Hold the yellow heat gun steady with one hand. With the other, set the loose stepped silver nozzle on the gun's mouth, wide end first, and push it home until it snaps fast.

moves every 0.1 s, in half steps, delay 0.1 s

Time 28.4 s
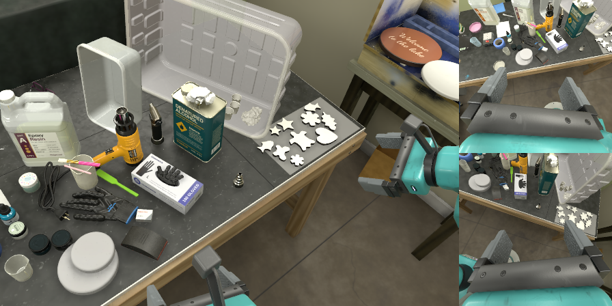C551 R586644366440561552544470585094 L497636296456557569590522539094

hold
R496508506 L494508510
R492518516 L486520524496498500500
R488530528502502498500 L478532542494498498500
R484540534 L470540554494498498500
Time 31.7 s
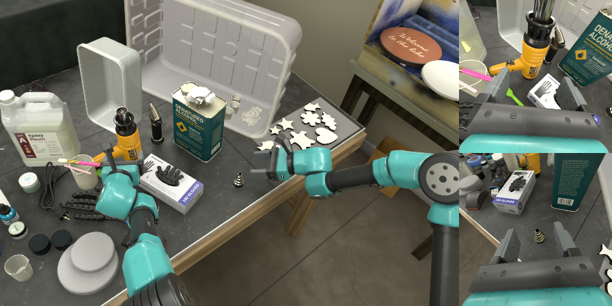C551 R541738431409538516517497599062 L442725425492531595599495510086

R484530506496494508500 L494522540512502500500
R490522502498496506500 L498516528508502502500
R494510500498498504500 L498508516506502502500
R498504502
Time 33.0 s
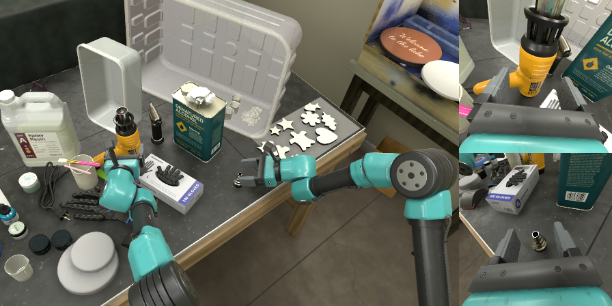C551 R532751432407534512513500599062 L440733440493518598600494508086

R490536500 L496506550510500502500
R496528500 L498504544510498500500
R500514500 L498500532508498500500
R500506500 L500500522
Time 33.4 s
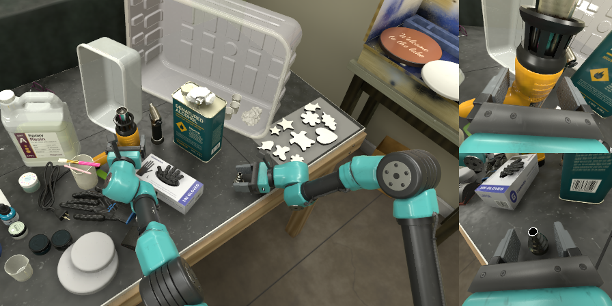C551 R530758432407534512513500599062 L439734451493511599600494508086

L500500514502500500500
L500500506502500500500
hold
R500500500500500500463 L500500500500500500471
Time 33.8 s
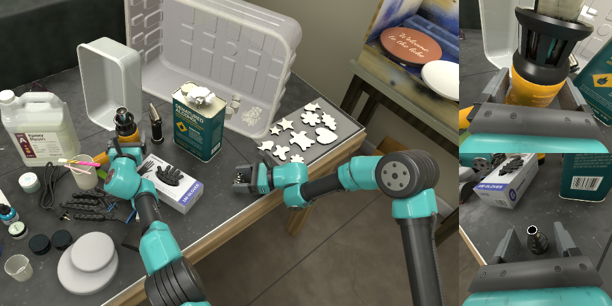C551 R530759432407534512513500599062 L439734453493510599600494508086

L500500500
hold
hold
hold
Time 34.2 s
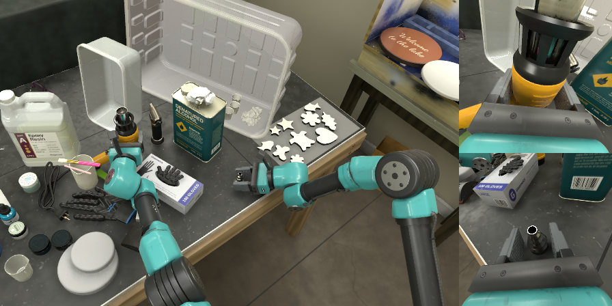C551 R530759432407534512513500599039 L439734453493510599600494508067

hold
hold
hold
R500480500
R498458500 L500500500502500502500
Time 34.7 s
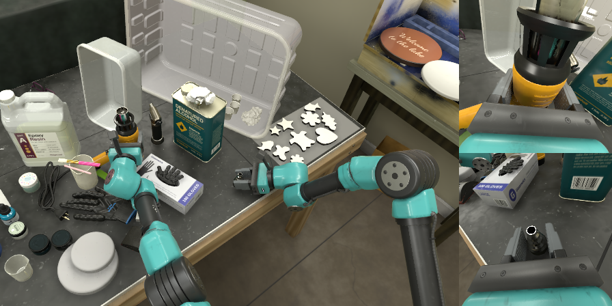C551 R530758432407534512513500599036 L439734453493510599600494508067

R496438500 L502498498
R494426500502502502500 L504498498504500504500
R488412500504504506500 L504498496504500506500
R480404500504504508500 L506500496506500506500
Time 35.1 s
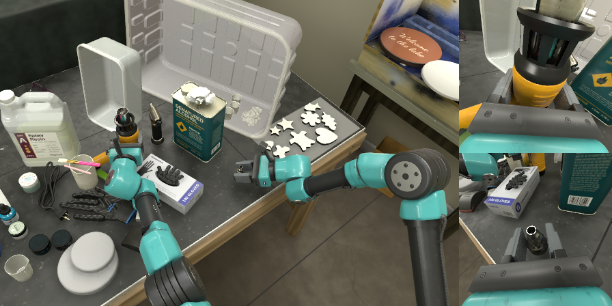C551 R529744432407533514514499599036 L439734453493508599600496508067

R474402500504506508500 L506500496506500508500
R468402498506506508500 L506500496506500508500
R460406498506506508500 L506502494506500508500
R452410500504506508500 L508502494506500508500
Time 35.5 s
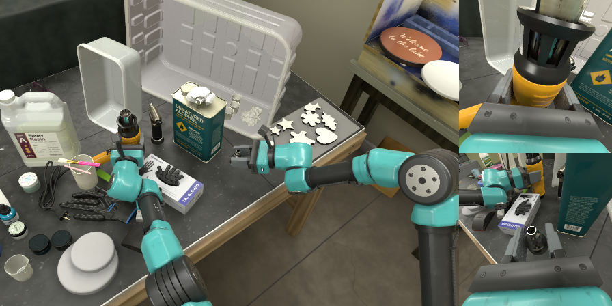C551 R523723432406527519518497598035 L441733452492503600600500508067

R444416500504506508500 L508502494506500508500
R436420500506506510500 L506504494506500508500
R428432500506506510500 L506504496504500508500
R420440502506506508500 L506506496504500508500
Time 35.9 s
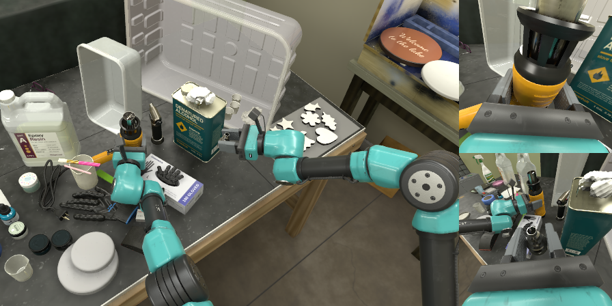C551 R510705432405520523523495597035 L442733450492498600600505508067

R412450504506506508500 L504506496504500506500
R408462504504508508500 L504506498502500504500
R406476506504508508500 L502508498502500504500
R402484508506506508500
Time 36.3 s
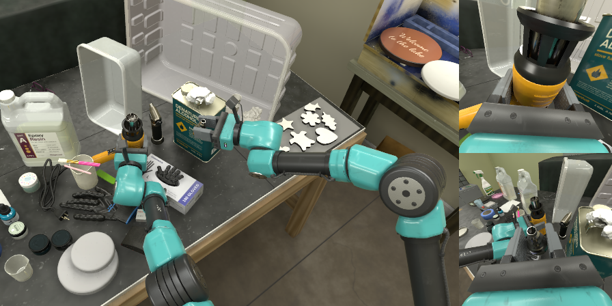C551 R491695432405513529528493596035 L443733450492496600599509508067

R412498512504504508500 L500508500
R426504512502504506500
R438510510
R448512508
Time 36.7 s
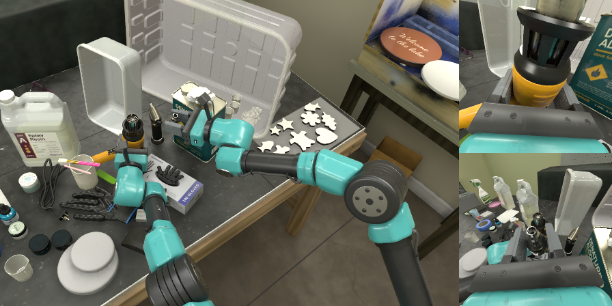C551 R473694435406508532531492595035 L443732449492495600599509508067

R464512506
R476506504
R488502502
hold
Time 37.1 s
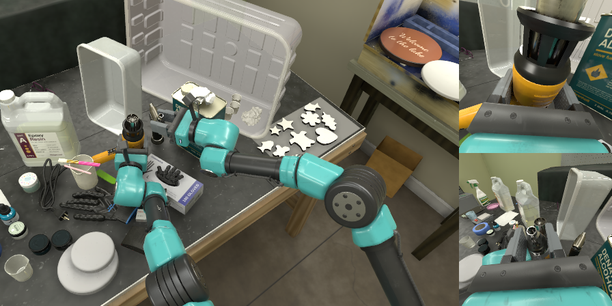C551 R465696436406508532531492595035 L443733449492495600599509508067

hold
hold
R484498508
R466496516502500498500
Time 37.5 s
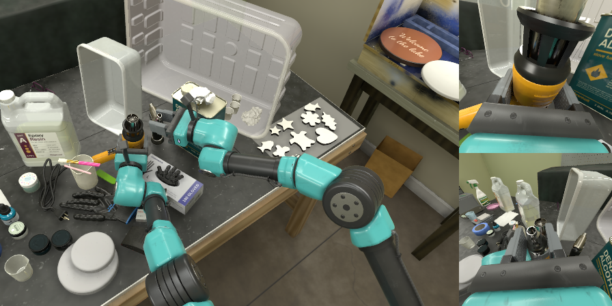C551 R464696436406508532531491595035 L443733449492495600599509508067

R456498520
R452498522
R452500522500502500500
R454502522
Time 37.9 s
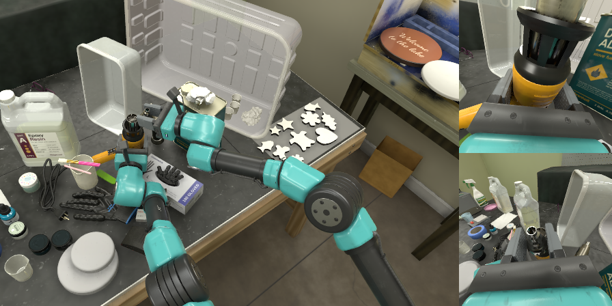C551 R454696441406510532532490594035 L443733449492495600599509508067

R462508518
R476512512502500500500
R484512506
R490516506
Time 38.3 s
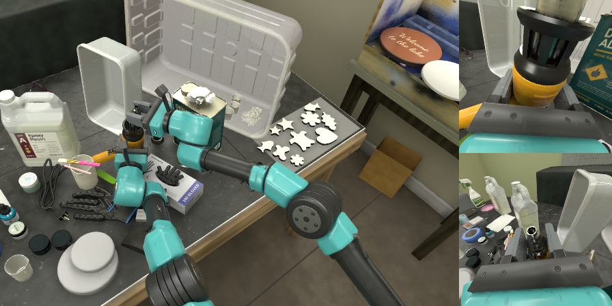C551 R448698443406510533532490594035 L443733449492495600599509508067

R494512504
R496508504
R494510504498500496500
R492510504498502494500
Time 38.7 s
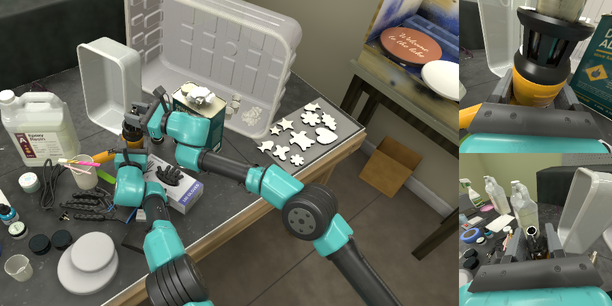C551 R446699444406510532531490594035 L443733449492495600599508508067

R490510504498502490500
R492508502496500486500
R498506502496500488500
R500508502496500490500
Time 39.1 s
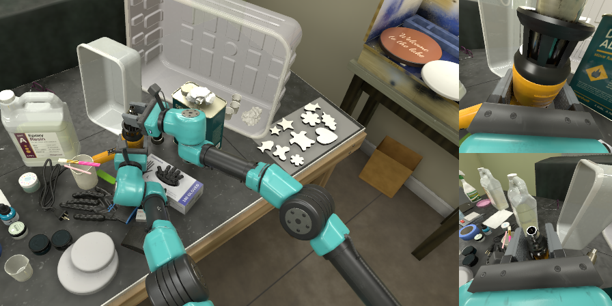C551 R445700445408519533532489594035 L443733449492495600599508509067

R500508502
hold
hold
R500508500
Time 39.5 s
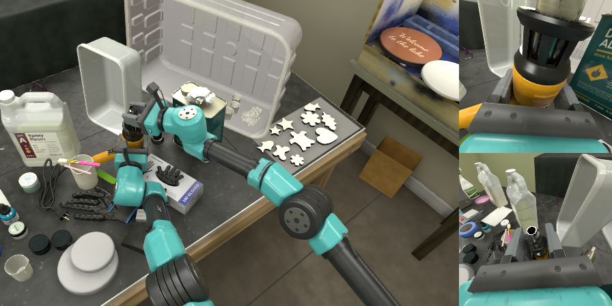C551 R445700445408521533531490594035 L443733449492495600599509509067

hold
hold
R498514500
R498522502500502498500
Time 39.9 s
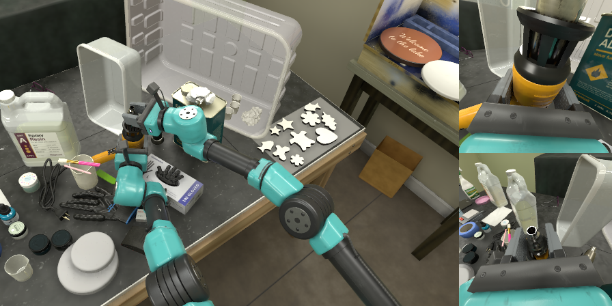C551 R446701445408521533531490594035 L443733449492495600599509508067

R496526502
R494530504498500498500
R494536504
R494542504
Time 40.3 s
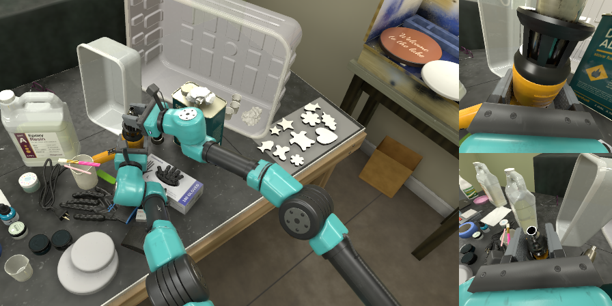C551 R445702445408520534532490594035 L443733450492496600599509509067

R492548504
R492556506498500494500
R492550506
R490558506498500494500
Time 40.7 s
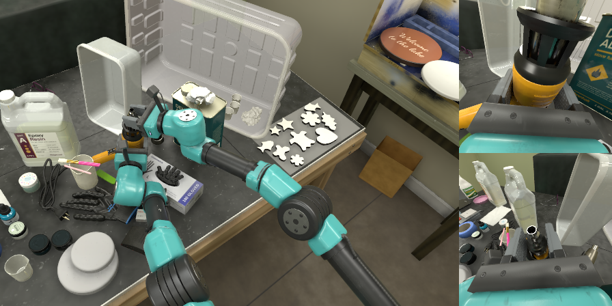C551 R445703445408520534532490594035 L443733450492496600599508509067

hold
L502508498502502504500
R492558504
hold
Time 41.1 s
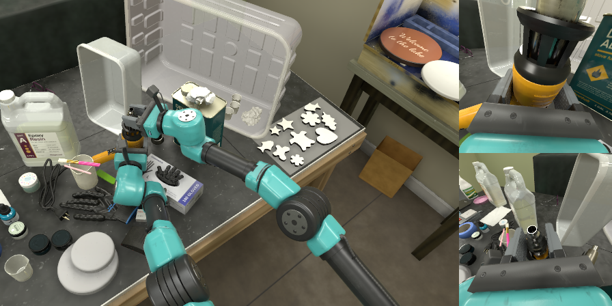C551 R445703446408520534532490594035 L443733450492496600599508508067

hold
R494540500500500494500
R498524498500498496500
R500510496
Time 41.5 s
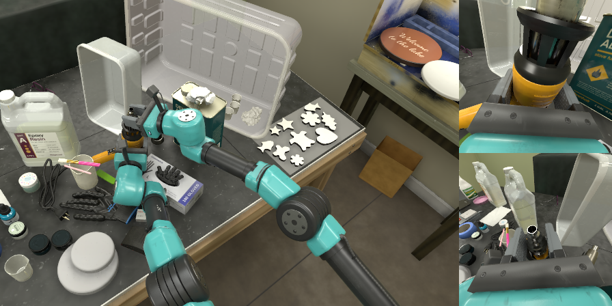C551 R445703446408520534532490594035 L443733450492496600599508508067

R504500496
R504498496
hold
hold
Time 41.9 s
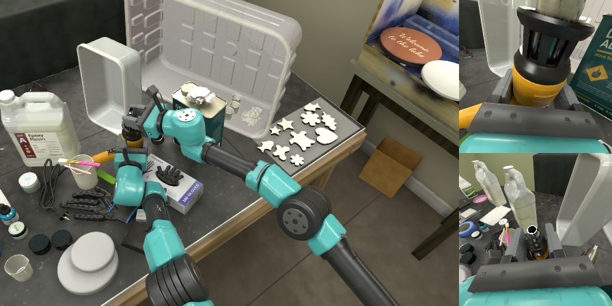C551 R445703445408521534532490594035 L443733450492496600599508509067

R502498496500500500519
hold
hold
L500508500
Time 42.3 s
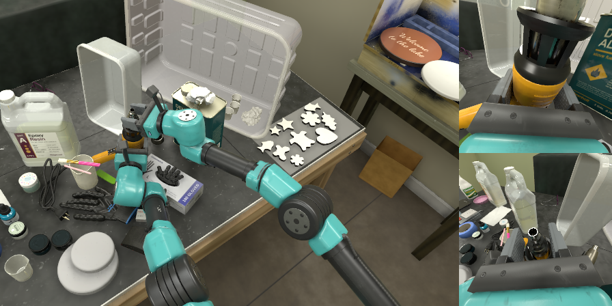C551 R445703445408521534532490594054 L443733449492495600599509508067

R502498500
R512492496
R526482492500498500521
R540468486 L498508502498500500500
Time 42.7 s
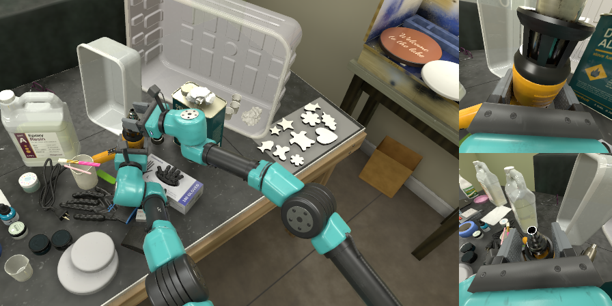C551 R448701444408521533532490594055 L443732449493495600599509508067

R550462486500500498500 L494508506494500496500
R552452480 L488508508490500490500
R550454482 L486508512488500488500
R546454482 L484508512488500486500
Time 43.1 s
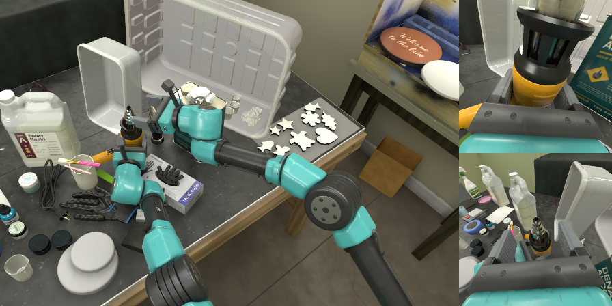C551 R458691441408521533531490594075 L441733451493502600600502507067

R544456486 L484506512488500488500
R532466490 L488506508492500490500
R524474494 L492502506494498494517
R512488496 L494502504
